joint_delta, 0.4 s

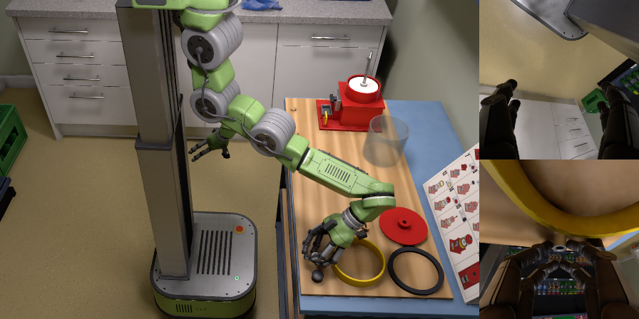R joints 24 1 59 18 28 -135 100, 358 -426 892, -56 -15 -81, 26 -97 0, 20, tips 18 -17 146, 18 19 147, -18 8 147, -18 -8 147. L joints -3 -42 42 26 147 64 -151, -2 256 612, -44 24 -87, -80 -55 25, 126, tips 18 74 147, 18 -74 147, -18 -74 147, -18 74 147. Torso joints 826. Base. Camera 177 -1135 1939, -2 71 -70, 100 4 1

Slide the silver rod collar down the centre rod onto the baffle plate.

R500500500500500500500481t500513496i500481493m500482491r500518491
